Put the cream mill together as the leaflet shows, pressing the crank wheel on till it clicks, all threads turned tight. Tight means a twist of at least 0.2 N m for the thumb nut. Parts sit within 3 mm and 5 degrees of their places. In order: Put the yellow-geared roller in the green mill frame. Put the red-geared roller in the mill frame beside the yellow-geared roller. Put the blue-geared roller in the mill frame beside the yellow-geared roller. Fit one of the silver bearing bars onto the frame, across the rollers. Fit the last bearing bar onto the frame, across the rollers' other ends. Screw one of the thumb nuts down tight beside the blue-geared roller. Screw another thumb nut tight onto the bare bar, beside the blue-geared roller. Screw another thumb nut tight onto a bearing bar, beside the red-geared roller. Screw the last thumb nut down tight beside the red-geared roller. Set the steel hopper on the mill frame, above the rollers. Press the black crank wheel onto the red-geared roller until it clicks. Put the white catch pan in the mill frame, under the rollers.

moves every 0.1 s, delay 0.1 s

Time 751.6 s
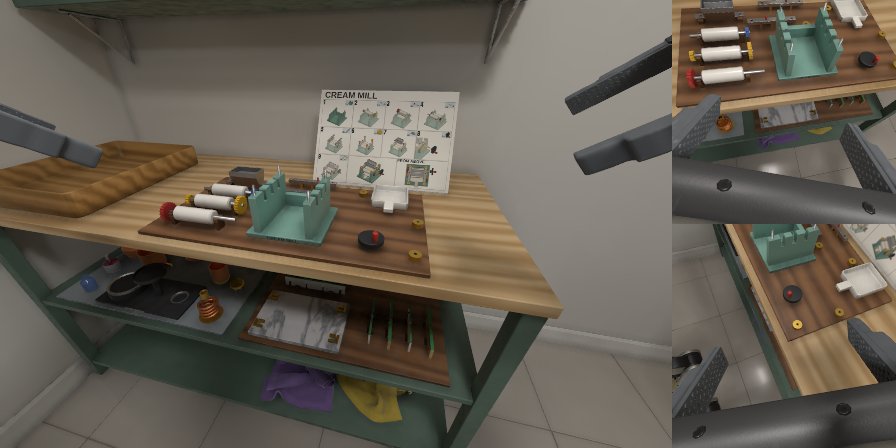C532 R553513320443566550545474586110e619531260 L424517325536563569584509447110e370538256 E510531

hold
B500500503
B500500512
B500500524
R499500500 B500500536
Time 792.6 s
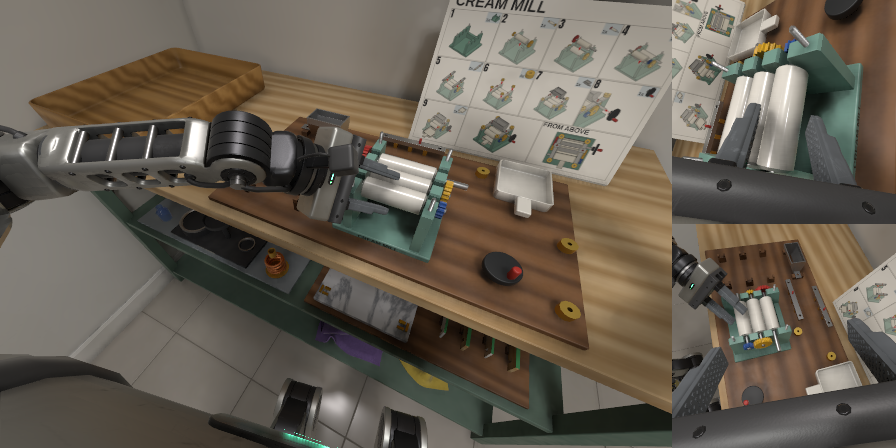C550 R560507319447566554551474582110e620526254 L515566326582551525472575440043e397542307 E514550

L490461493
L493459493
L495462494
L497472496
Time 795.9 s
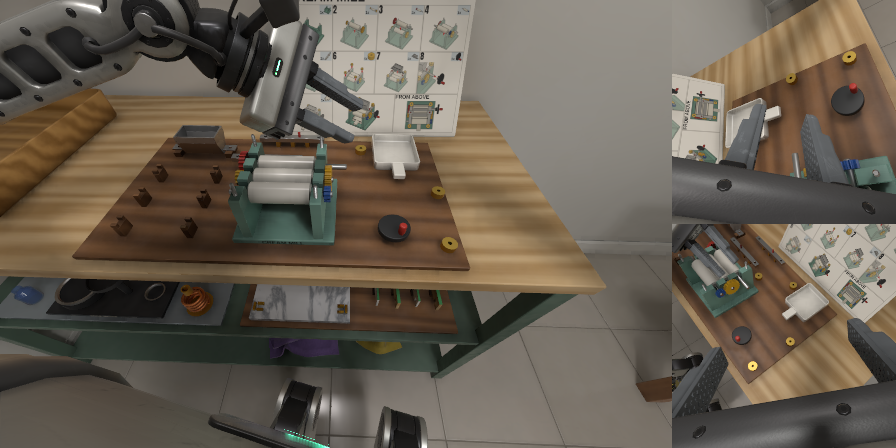C550 R559507319447566554551474582110e620526254 L499546340579559518475557422034e391533303 E514550

L474513542484494503500
L474517541485493504500
L474522540486493504500
L475525540487493504500
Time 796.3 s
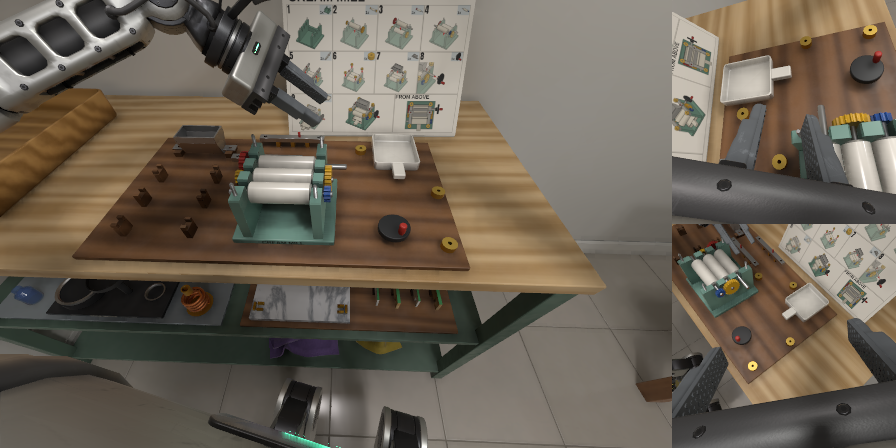C550 R559507319447566554551474582110e620526254 L487553358575566509481535408034e395535306 E514550

L476526540488493505500
L476527539488493505500
L476527539488492505500
L476526538489492506500
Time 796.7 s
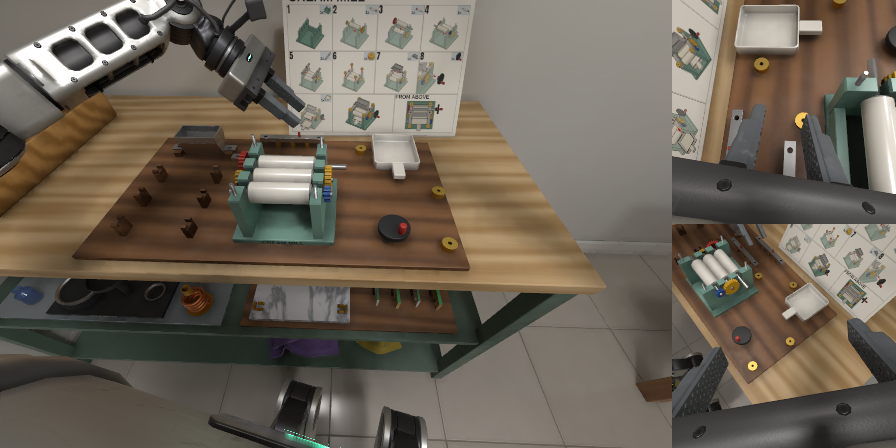C550 R559507319447566554551474582110e620526254 L475564375570571503489515402034e404537313 E514550

L478523535491493506500
L484517526493495504500
L490511516496496503500
L494505508
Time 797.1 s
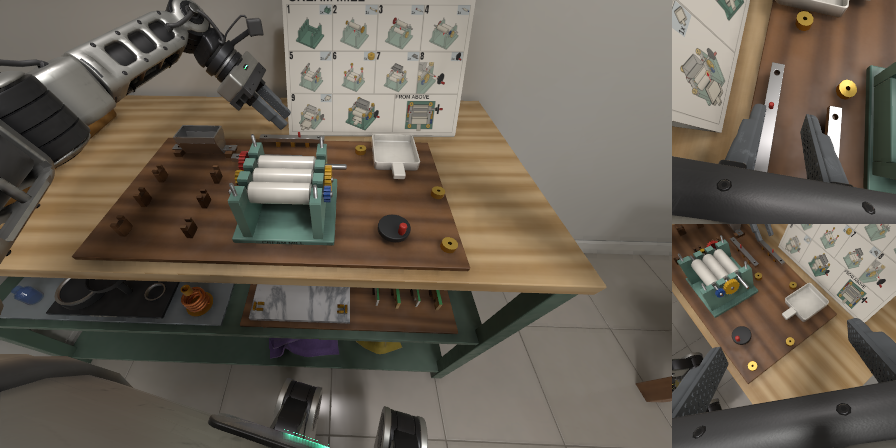C550 R559507319447566554551474582110e620526254 L467573388565576498497501400034e416536319 E514550

L498501503500499501500
L500500501
hold
hold
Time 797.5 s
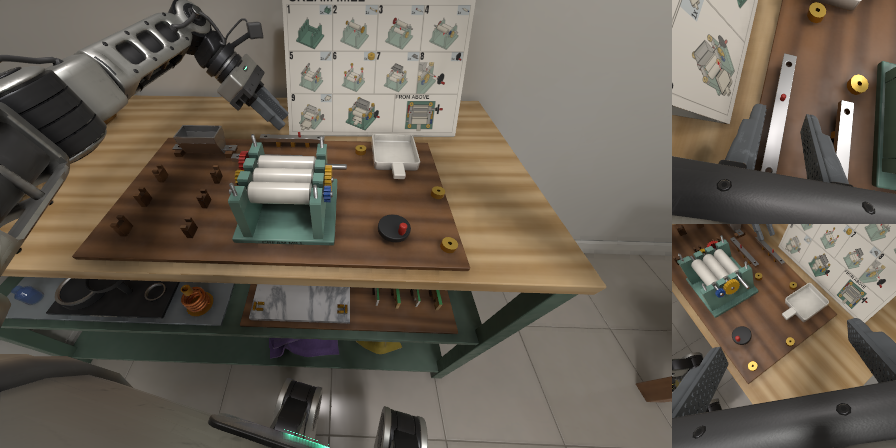C550 R559507319447566554551474582110e620526254 L466574389564577499498500400034e417536319 E514550

L501504500
L502508501
L504513501
L505516501
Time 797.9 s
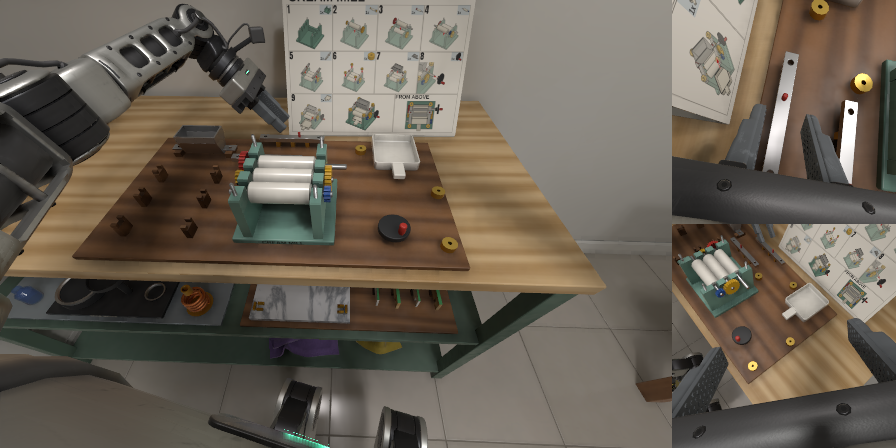C550 R559507319447566554551474582110e620526254 L467577390564577499498500400034e418537319 E514550

L504516500
L504514500
L503509501
L502505500
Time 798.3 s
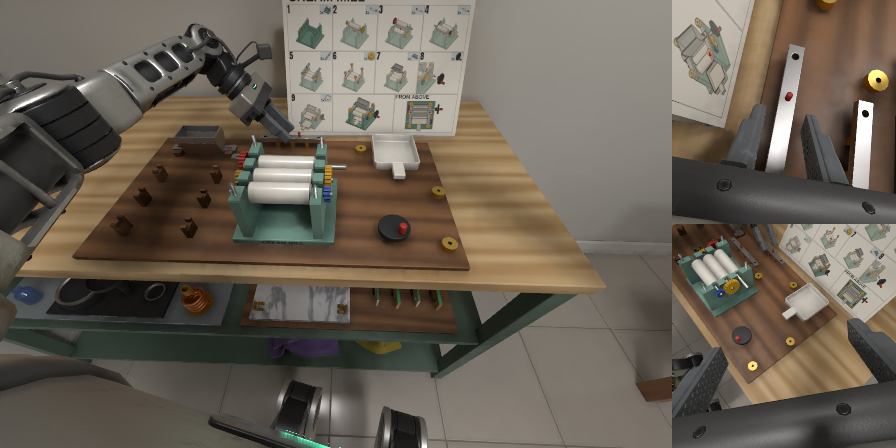C550 R559507319447566554551474582110e620526254 L469583390564577499498500400034e419540320 E514550

L500502500
hold
L500500500
L501500500500500500466
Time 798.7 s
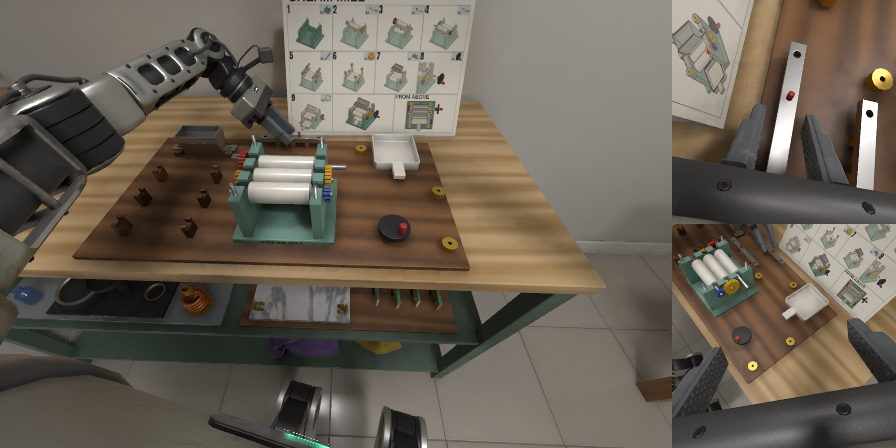C550 R559507319447566554551474582110e620526254 L469584390564577499498500400034e419540320 E514550

L500500500
hold
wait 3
L500495500
L500490499
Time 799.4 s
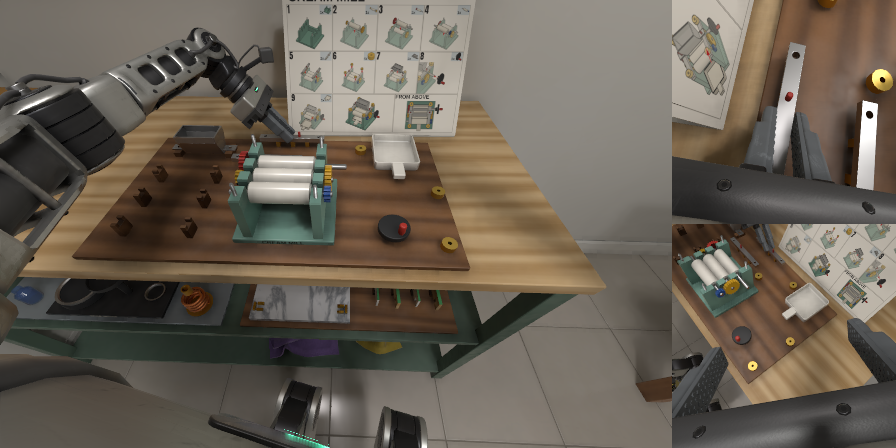C550 R559507319447566554551474582110e620526254 L469584390564577499498500400015e419540320 E514550

L501481497500498500500
L503473494500494500500
L505469488500489499500e468488488
L508467482500485499500
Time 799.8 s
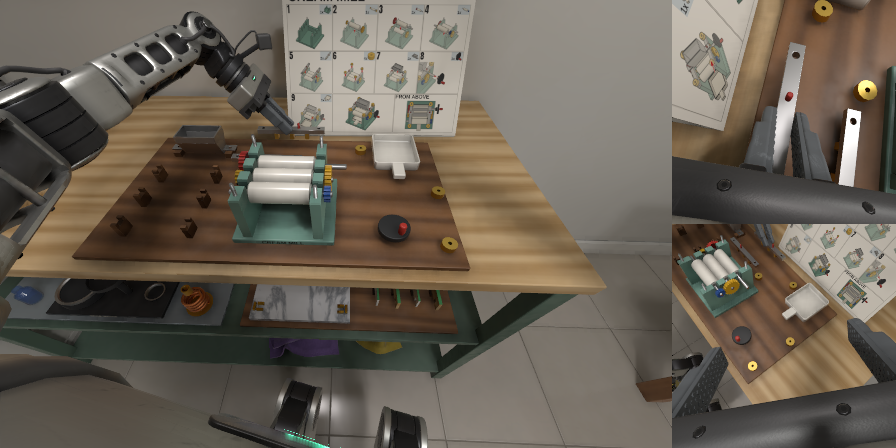C550 R559507319447566554551474582110e620526254 L470573387564577505508500400015e411536316 E514550

L510466476499480500500
L512465472499476500500
L514467468500474499500
L514470466500472499500
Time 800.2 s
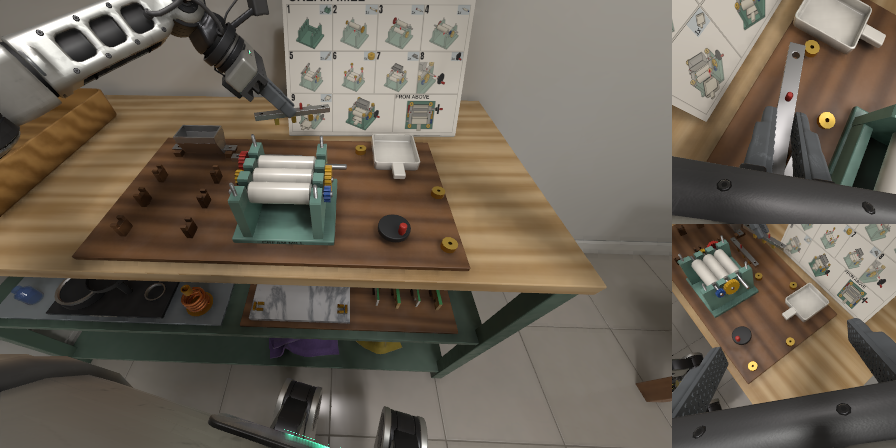C550 R559507319447566554551474582110e620526254 L474560377559577524537500407015e396529307 E514550

L514476464499471500500
L515482463499470500500
L514486462499469499500
L514490460499467499500
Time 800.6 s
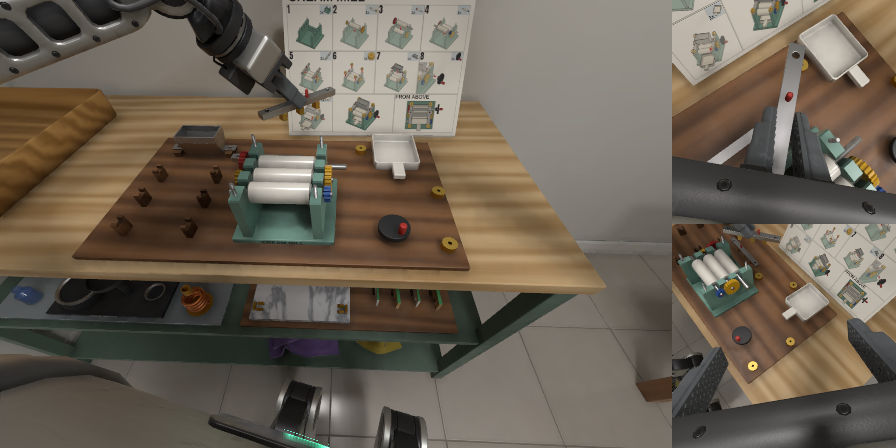C550 R559507319447566554551474582110e620526254 L481550362542577548574501433015e394523305 E514550

L513494460499466499500
L513500459500466500500
L511507463500469500500e545482523
L509514471500475500500
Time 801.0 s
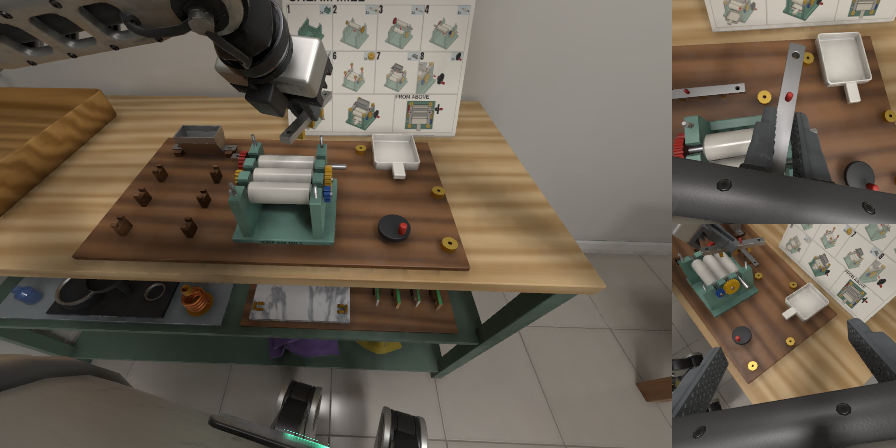C550 R559507319447566554551474582110e620526254 L487549344515576563597500477015e410515315 E514550

L505516480499484500500
L502514489499492500500
L501509496
L501504499500499500500
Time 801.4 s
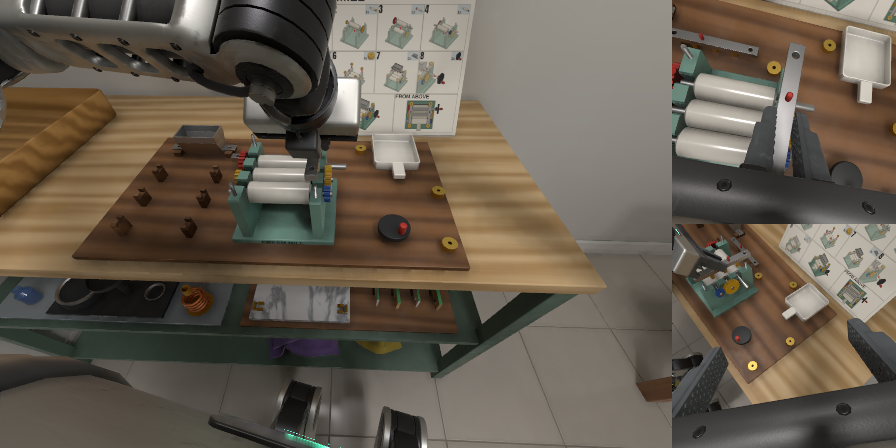C550 R559507319447566554551474582110e620526254 L489555336501577564600500498015e418515318 E514550

hold
hold
hold
L500504500
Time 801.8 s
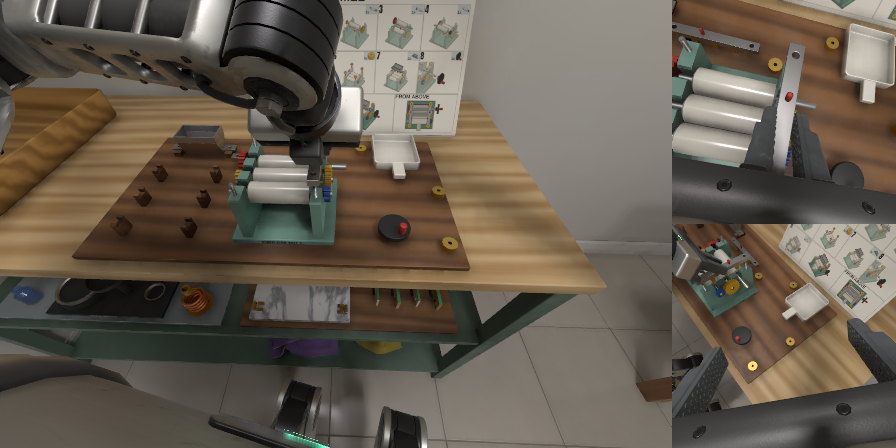C550 R559507319447566554551474582110e620526254 L489556336501577564600500498015e418515319 E514550

L500508500
L500510500
L500508500
L500504500
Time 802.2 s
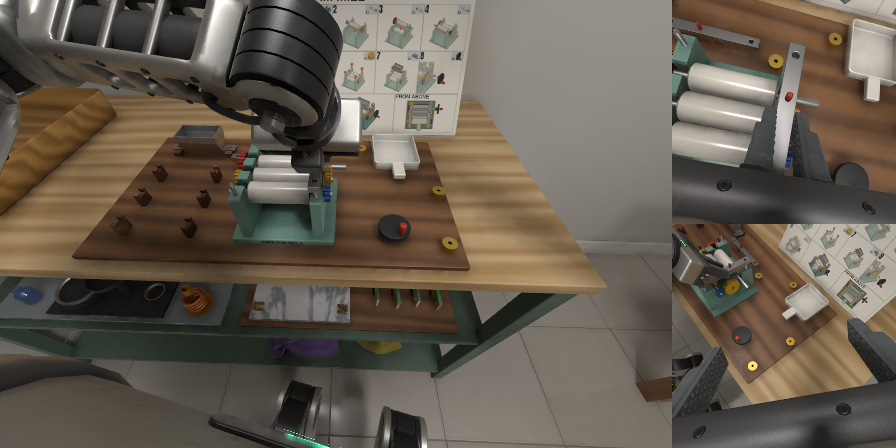C550 R559507319447566554551474582110e620526254 L489559337501577564600500498015e419517319 E514550

L500501500
hold
hold
L500503500
L500507500
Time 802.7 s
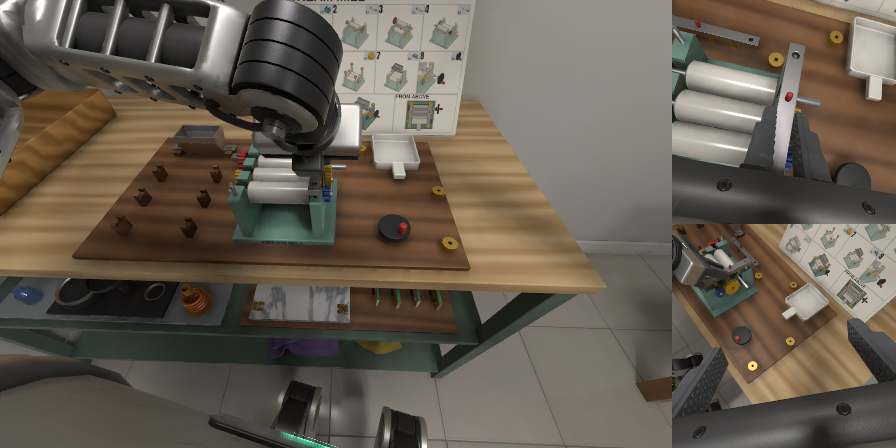C550 R559507319447566554551474582110e620526254 L489560337501577564600500498015e419518319 E514550

L500509500
L500508499
L500505499
hold
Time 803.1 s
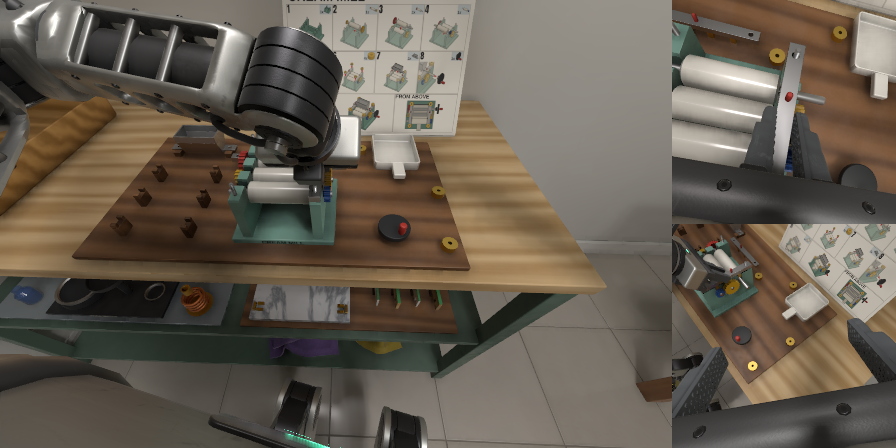C550 R559507319447566554551474582110e620526254 L489564337501577564600500498015e419520319 E514550

hold
L500501500500500500511
hold
L500501500
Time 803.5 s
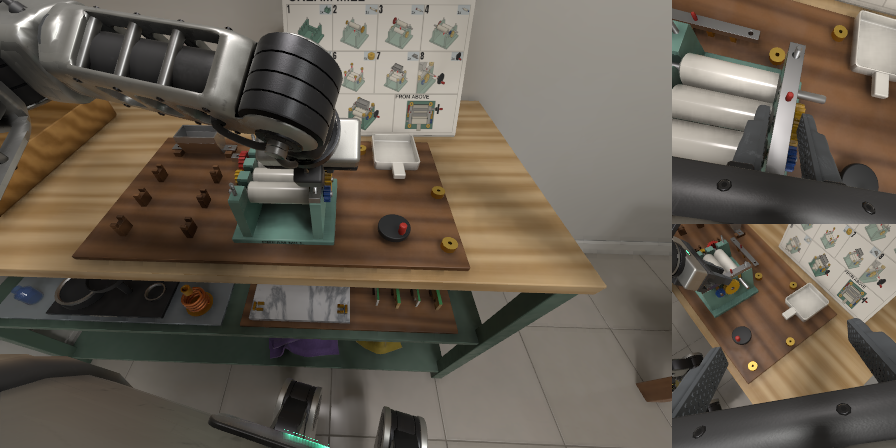C550 R559507319447566554551474582110e620526254 L489564337501577564600500498026e419520319 E514550

hold
L500497499
L500492498
L499485498500498500500e501489499
L496477500499495500500e502477496
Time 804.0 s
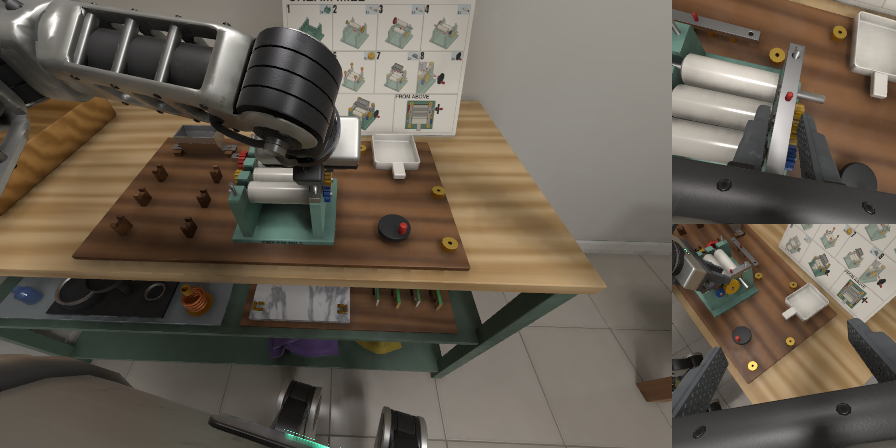C550 R559507319447566554551474582110e620525254 L489562336501577564600500499026e419518319 E514550

L491475506497488500500e501471494
L485478515494478499500e502469492
L479486523491469498500e503472492
L476495528490464496500e504477493
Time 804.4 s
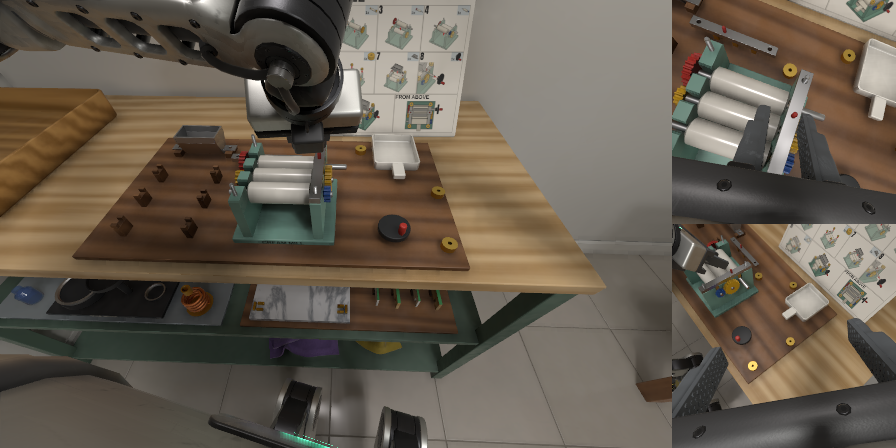C550 R559507319447566554551474582110e620526254 L484552341486581557597500524026e420505316 E514550

L475501531491462495508e505489497
L476504532491461494500e506493499
L477507531492461492500e506499502
L478509531494461491500e505507505
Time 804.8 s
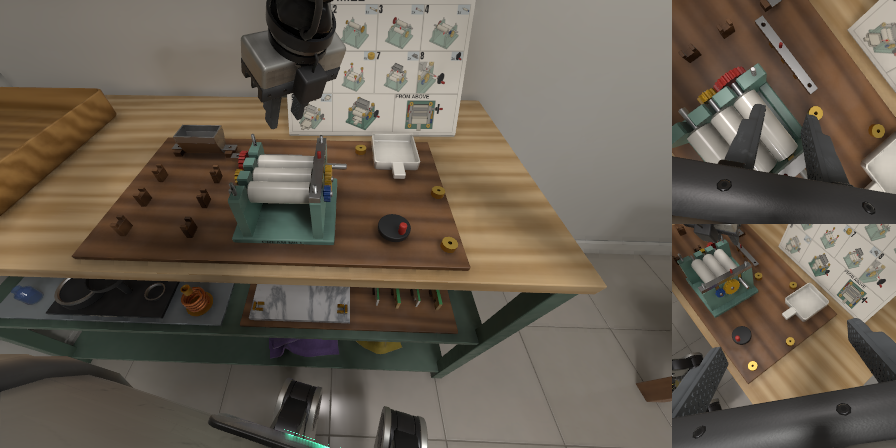C550 R559507319447566554551474582110e620526254 L471553356467591526561499579034e422501316 E514550

L480516530495463491500
L483524528497466492500
L486532523498473493500
L490538516499481495500
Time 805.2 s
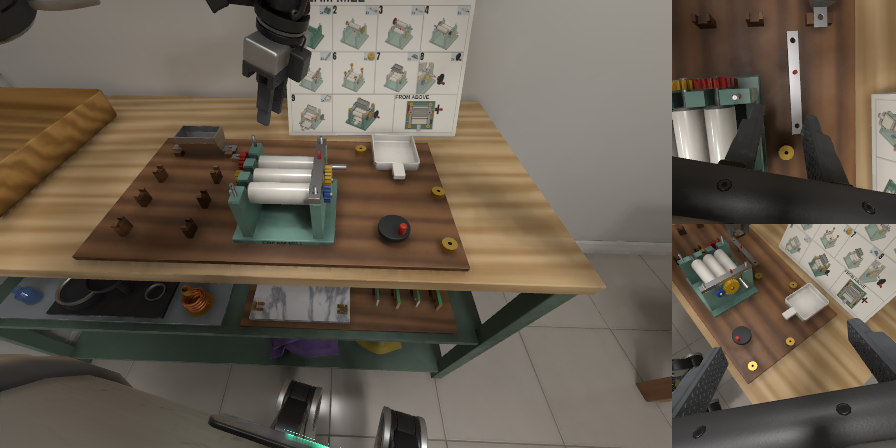C550 R559508319447566554551474582110e620526254 L464561366470595505518500598034e424509319 E514550

L494535510500489497500
L497525505501494498500
L499515502
hold
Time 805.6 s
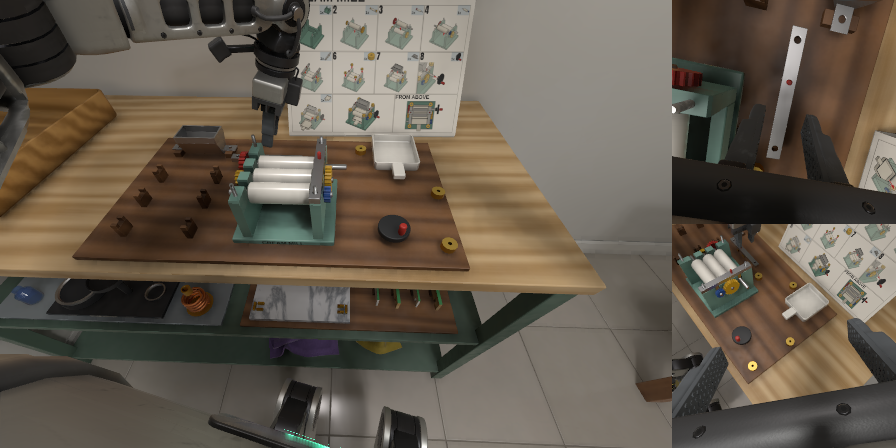C550 R559507319447566554551474582110e620526254 L462575370474597501502500600034e424515320 E514550

hold
L500499500
hold
L499503500
L499509500
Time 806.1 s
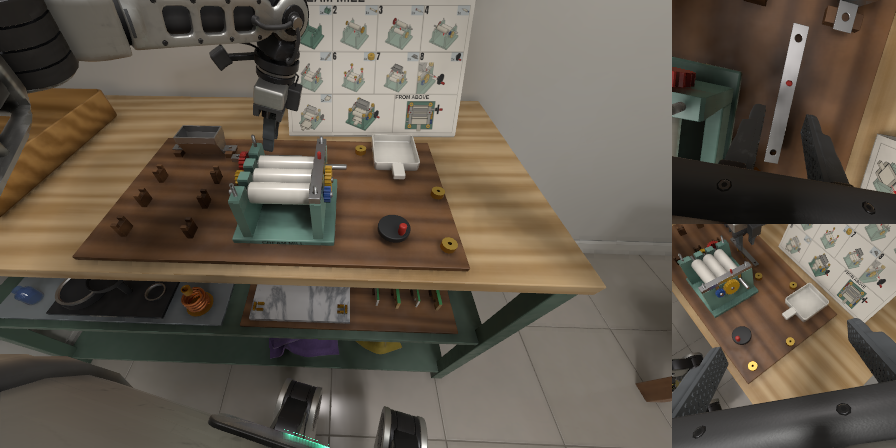C550 R559507319447566554551474582110e620526254 L462576370474597501503500600034e424516320 E514550

L499515500
L498519500
L498518500
L499512500
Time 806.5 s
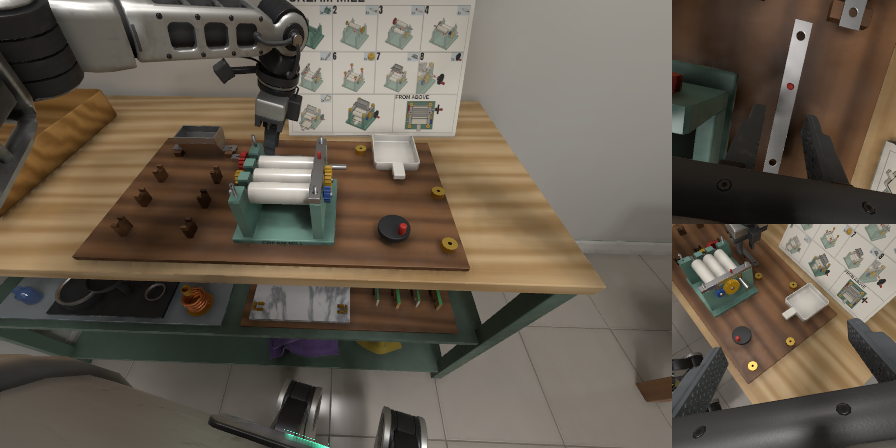C550 R559507319447566554551474582110e620526254 L461583370474597501503500600034e423519321 E514550

L500506500
L500502500
hold
L500500500500500500466
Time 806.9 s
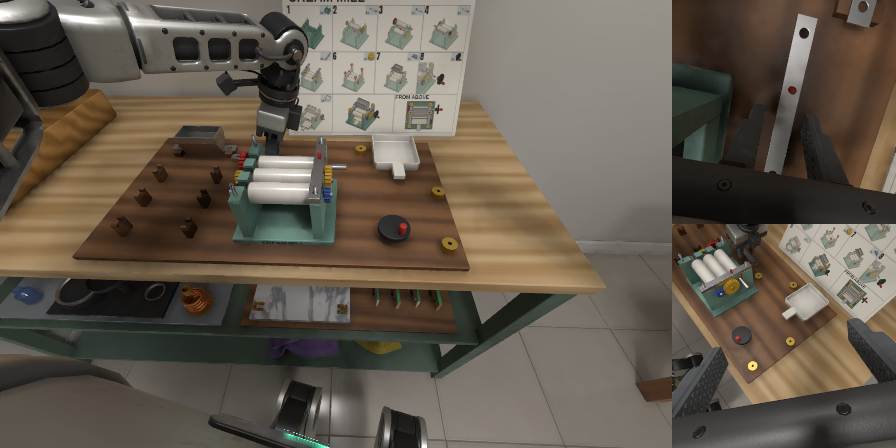C550 R559507319447566554551474582110e620526254 L461585370474597501503500600034e423520321 E514550

hold
hold
hold
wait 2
L500495500
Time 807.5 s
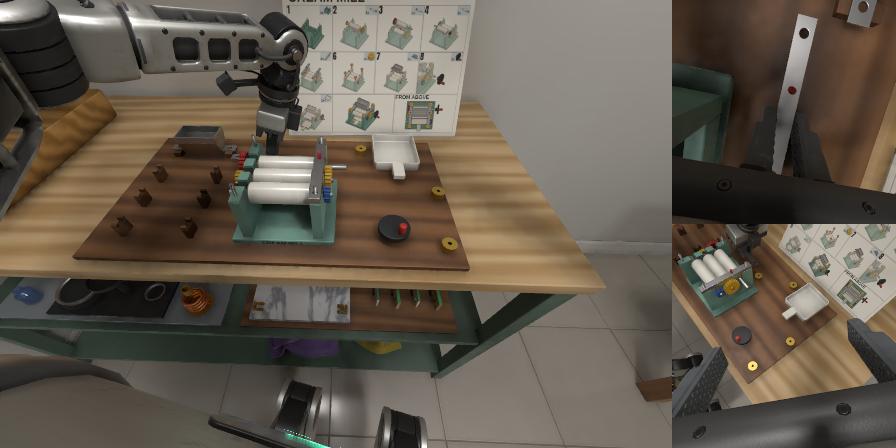C550 R559507319447566554551474582110e620526254 L461585370474597501503500600015e423520321 E514550

L500489500
L500480500
L500471498500502501500
L500462496500504501500
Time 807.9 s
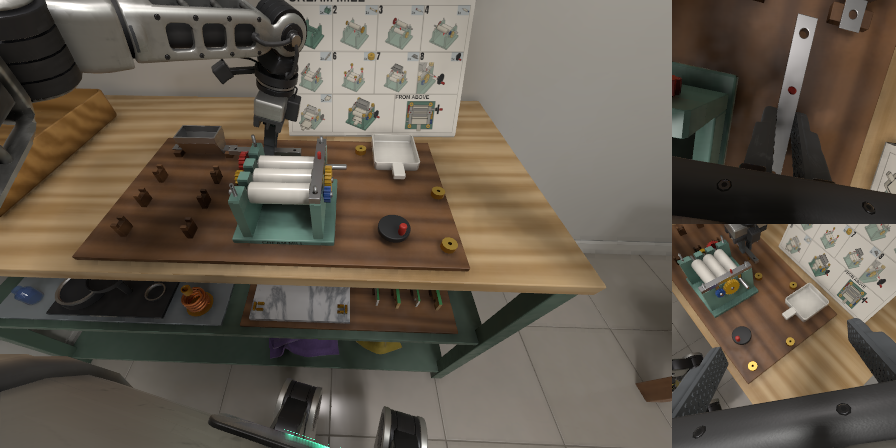C550 R559507319447566554551474582110e620526254 L461577370474596501504500600015e423516320 E514550

L499456494500507500500
L499455490499514500500
L499457485499520500500e487478489
L499463479500527500500e480481486
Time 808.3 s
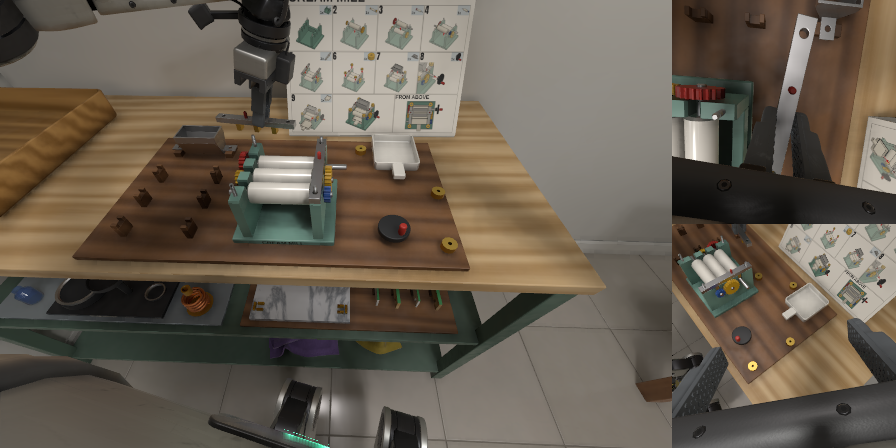C550 R559508319447566554551474582110e620526254 L461558365475597506524500597015e419507316 E514550

L498471474500533500500e475488485
L498481472500537500500e472494484
L498489471499538500500
L499494470499539500500
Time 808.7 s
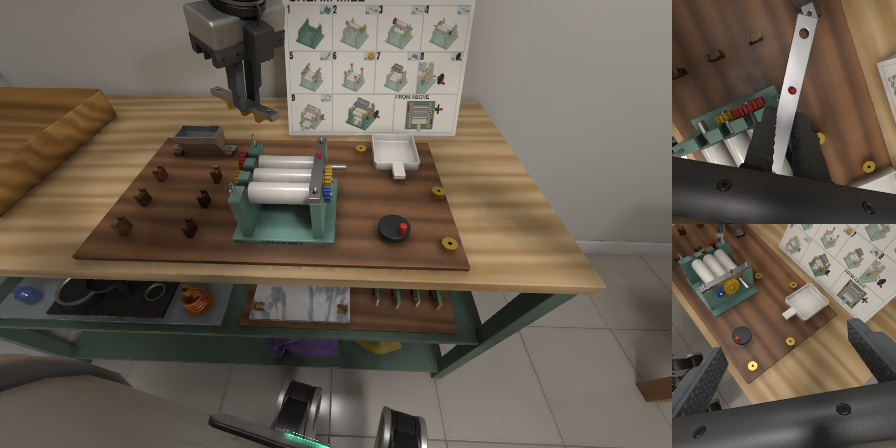C550 R559507319447566554551474582110e620526254 L460548353482597519571500570015e407504309 E514550

L499497470499539500500
L499502470500537500500
L500507472500535500500
L500513477499529500500
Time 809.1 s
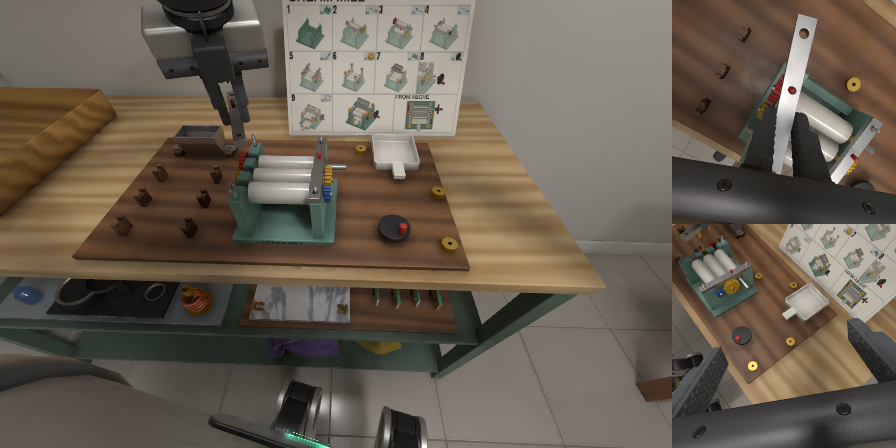C550 R559507319447566554551474582110e620526254 L460549340495596526598500519015e395508303 E514550

L500518483499520500500
L500517490500512500500
L500512496500505500500e496503497
L500506499e498499498
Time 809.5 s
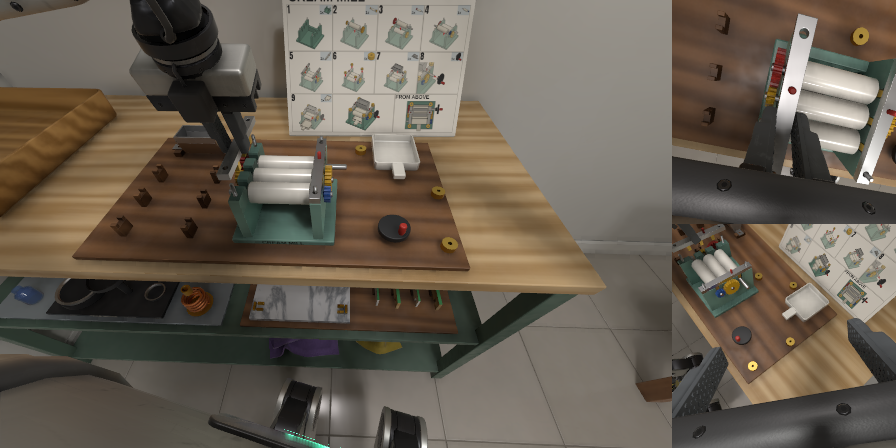C550 R559507319447566554551474582110e620526254 L460557335500597526600500498015e391512300 E514550

L500501500500500500500
hold
hold
L500503500
L500507500
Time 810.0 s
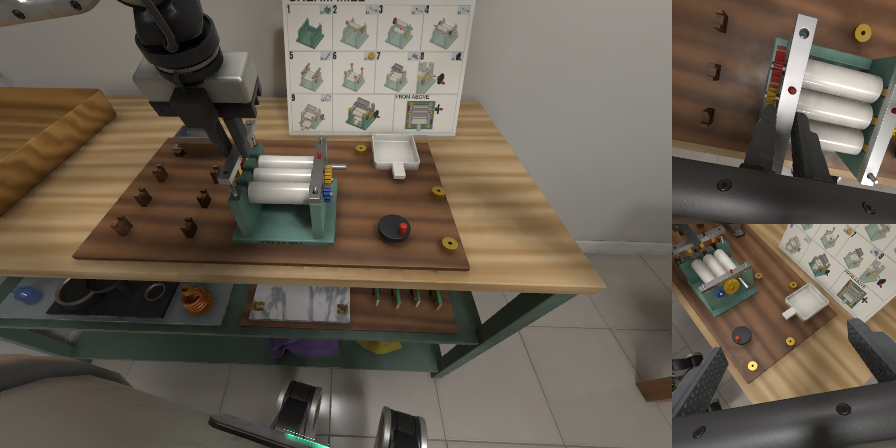C550 R559507319447566554551474582110e620526254 L460557335500597526600500498015e391512300 E514550

L500509500
L500508500
L500505500
hold
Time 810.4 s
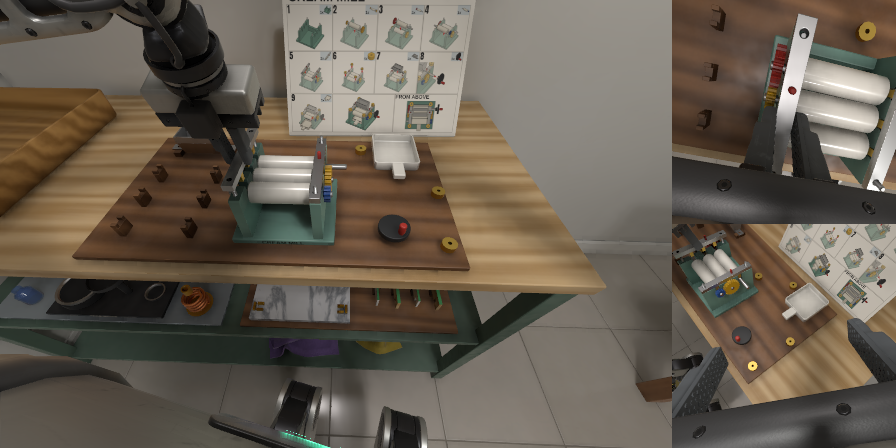C550 R559507319447566554551474582110e620526254 L460561335500597525600500498015e391513300 E514550

hold
hold
L500503500
L500507500
L500509499
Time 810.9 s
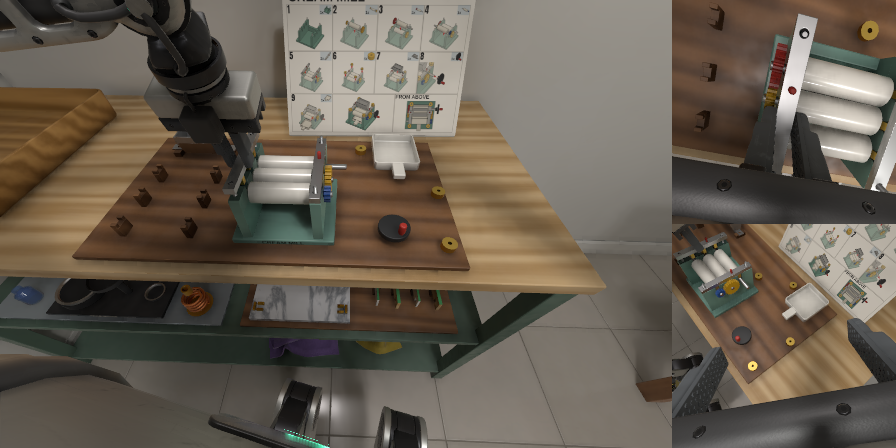C550 R559507319447566554551474582110e620526254 L460562335500597526600500498015e391514300 E514550

L500508499
L500505500
L500501500500501500500
hold
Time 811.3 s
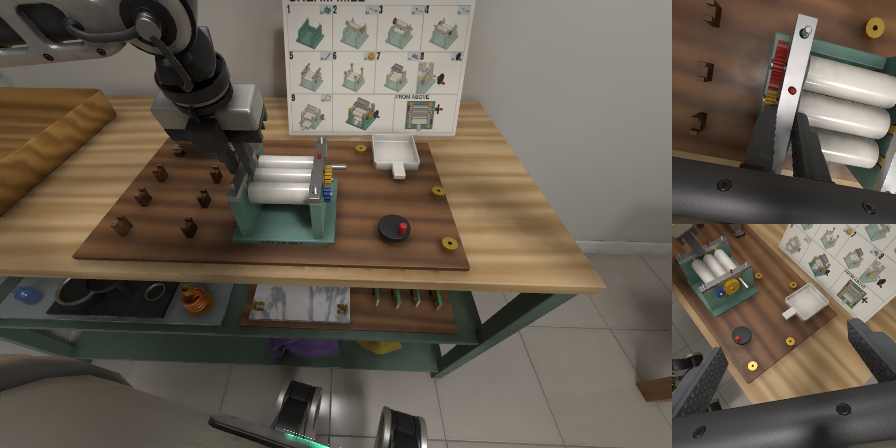C550 R559507319447566554551474582110e620526254 L460564335501597526600500498015e391515300 E514550

hold
R498508500499499498460 L500501500500500500511
R495518500497498495460 L500500500
R492530499495496491460 L500495500
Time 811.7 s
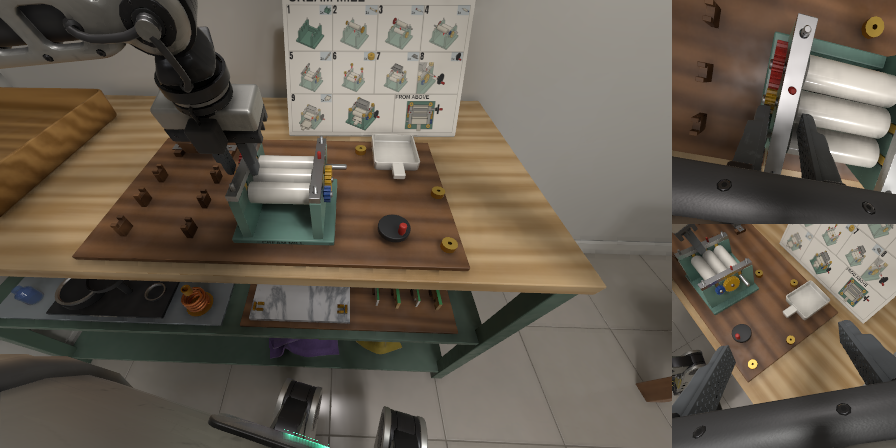C550 R558513319449570550548474584070e620526255 L460564335501597526600500498026e391515300 E514550

R490541498493494487474 L500489499
R489547498492494485500 L498481498502503500500
R488549499491494485500 L494475499504508499500
R487550498491493485500 L488473499508516498500
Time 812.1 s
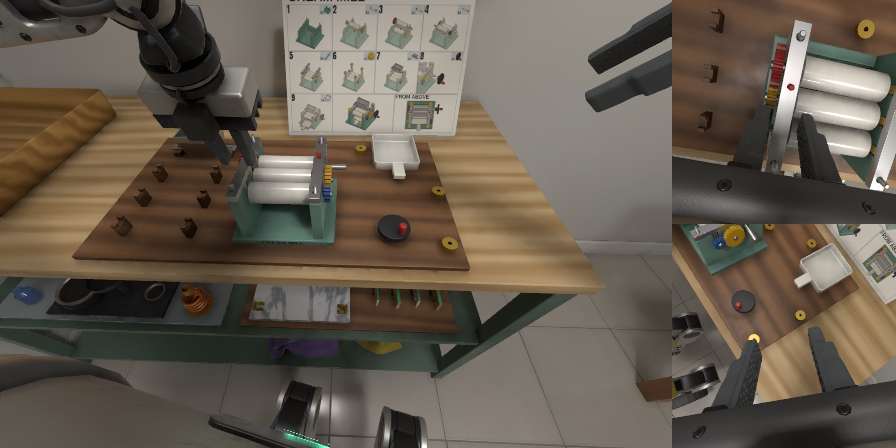C550 R553534318463585536533476591044e618529260 L458555334504595530599499489026e389513298 E514550

R488550498491493485500 L483475500512524496500
R488549498490492486500 L479477500515530494500
R488549498489492486500 L477478500516534492500
R488549498489492487500 L476478499516536490500
